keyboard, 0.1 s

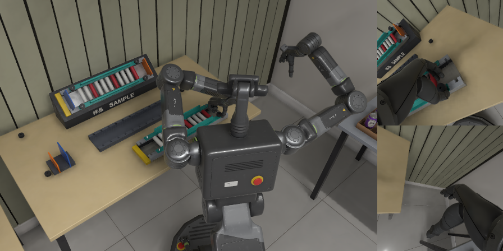R 493 994 1380, 0 100 0, -19 0 98, 96, tips 15 -12 123, 21 106 124, 4 106 125, -13 107 122, -28 104 102. L 186 1204 1281, 0 100 0, 63 0 -77, 36, tips 18 -19 125, 24 -70 126, 7 -70 125, -10 -40 65, -21 -39 59. Base. Camera 1260, 2 71 70, 100 -3 0

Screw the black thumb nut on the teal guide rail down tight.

L> a6 x14 thumb -1 -2 0
